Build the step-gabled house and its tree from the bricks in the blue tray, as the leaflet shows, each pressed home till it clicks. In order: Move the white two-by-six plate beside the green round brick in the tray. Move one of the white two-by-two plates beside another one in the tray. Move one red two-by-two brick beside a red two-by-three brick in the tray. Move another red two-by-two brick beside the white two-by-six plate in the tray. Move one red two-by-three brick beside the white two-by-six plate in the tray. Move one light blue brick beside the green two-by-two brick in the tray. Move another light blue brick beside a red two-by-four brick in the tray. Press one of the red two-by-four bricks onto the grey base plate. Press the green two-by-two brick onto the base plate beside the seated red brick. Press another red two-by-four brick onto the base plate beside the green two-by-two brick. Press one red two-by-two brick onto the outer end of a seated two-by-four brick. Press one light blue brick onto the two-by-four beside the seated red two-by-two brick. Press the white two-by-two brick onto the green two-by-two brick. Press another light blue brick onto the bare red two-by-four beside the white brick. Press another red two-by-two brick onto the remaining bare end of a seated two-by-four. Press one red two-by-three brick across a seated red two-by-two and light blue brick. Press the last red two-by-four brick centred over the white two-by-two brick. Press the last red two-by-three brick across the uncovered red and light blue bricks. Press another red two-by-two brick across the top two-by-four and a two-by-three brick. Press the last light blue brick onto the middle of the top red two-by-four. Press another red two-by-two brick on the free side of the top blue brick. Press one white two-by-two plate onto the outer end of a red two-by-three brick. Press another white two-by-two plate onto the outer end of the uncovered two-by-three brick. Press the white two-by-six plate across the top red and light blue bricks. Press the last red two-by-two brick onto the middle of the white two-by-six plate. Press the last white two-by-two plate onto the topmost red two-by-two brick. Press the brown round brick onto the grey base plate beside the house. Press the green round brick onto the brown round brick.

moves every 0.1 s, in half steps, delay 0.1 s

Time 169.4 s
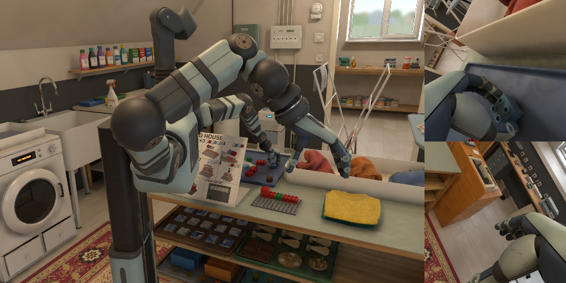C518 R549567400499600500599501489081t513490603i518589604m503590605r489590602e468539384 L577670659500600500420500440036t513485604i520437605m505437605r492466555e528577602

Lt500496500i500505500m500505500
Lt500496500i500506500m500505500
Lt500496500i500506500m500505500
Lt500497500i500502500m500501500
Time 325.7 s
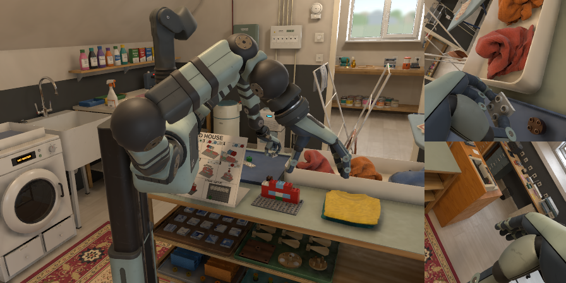C518 R549567400499600500599501489081t513490603i518589604m503590605r489590602e468539384 L570640610500600499420500441017t514481591i514442591m505462554r492465548e526532573

L538502396500472500500
L533502396500472497500
L531504395500472497500
L530508396500472500500
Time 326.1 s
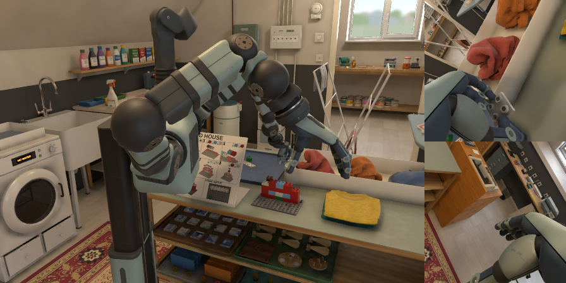C518 R549567399499600500599501489081t513490603i518589604m503590605r489590602e468539384 L578640587502600499433501426017t514481591i514442591m505462554r492465548e532533550

L528518402500474500500
L523528410500476500500
L515538432500480500500
L510542455498484499500
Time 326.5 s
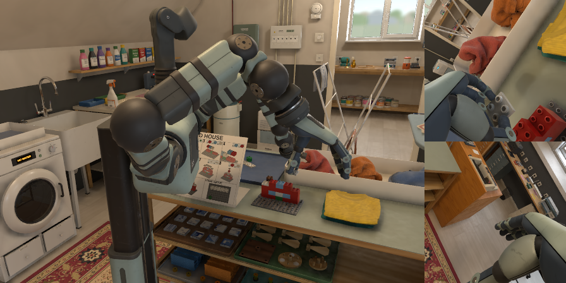C518 R549567399499600500599501489081t513490603i518589604m503590605r489590602e468539384 L583646567501600500447501415017t514481591i514442591m505462554r492465548e534540534

L505538476498488499500
L500528493500492500500
L497516500
hold
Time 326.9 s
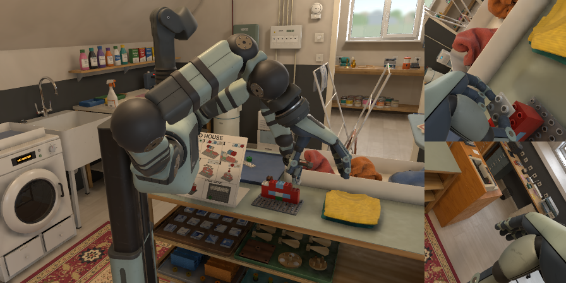C518 R549567399499600500599501489081t513490603i518589604m503590605r489590602e468539384 L584652564501600500453500412017t514481591i514442591m505462554r492465548e537545532

hold
hold
hold
L499502504
L501502506
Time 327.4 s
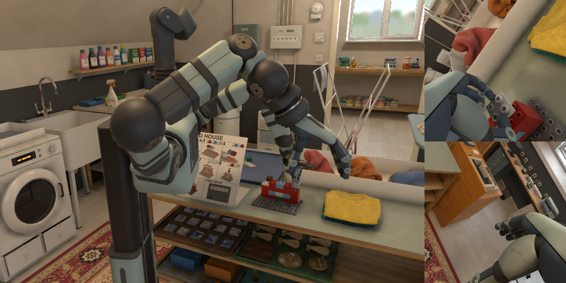C518 R549567399499600500599501489081t513490603i518589604m503590605r489590602e468539384 L584651564502600500453500412017t514481591i514442591m505462554r492465548e537545532

hold
hold
L498500503
hold
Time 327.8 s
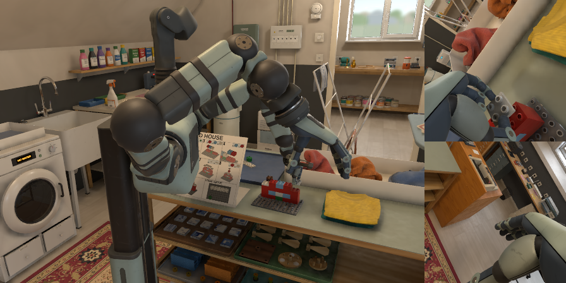C518 R549567399499600500599501489081t513490603i518589604m503590605r489590602e468539384 L584651564502600500453500412017t514481591i514442591m505462554r492465548e537545532

L496506502493498500500
L493512503481496499500
L493520503478498499500
L495526504
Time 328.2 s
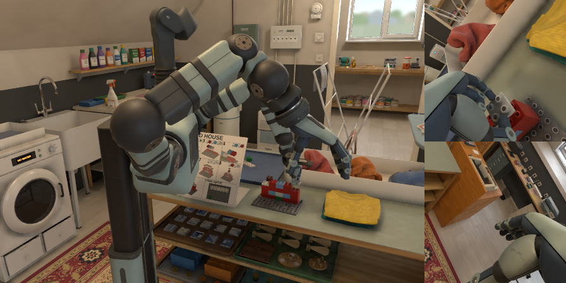C518 R549567399499600500599501489081t513490603i518589604m503590605r489590602e468539384 L584653564502599490454492412017t514481591i514442591m505462554r492465548e538544538

L498526503496500499500
L500520500
L500512500
hold
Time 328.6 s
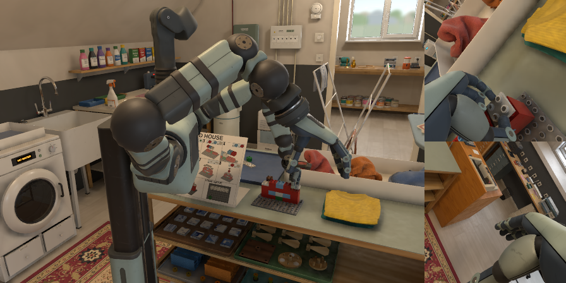C518 R549567399499600500599501489081t513490603i518589604m503590605r489590602e468539384 L584657564502599488454490412017t514481591i514442591m505462554r492465548e539547539

hold
hold
hold
L496504502499498502500
